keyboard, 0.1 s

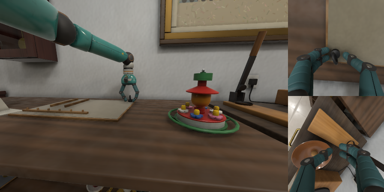R 520 -14 294, -13 92 38, -53 -39 75, 15, tips 0 -17 145, 12 16 147, -12 16 147. L -87 118 575, 3 100 0, -100 3 9, 33, tips 0 26 145, 12 -25 147, -12 -24 147. Base. Head 31 10. Camera 145, 0 17 99, 100 0 0

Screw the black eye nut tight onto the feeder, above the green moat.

R> x1 L> x16 thumb 0 -6 0 index 0 6 0 middle 0 6 0
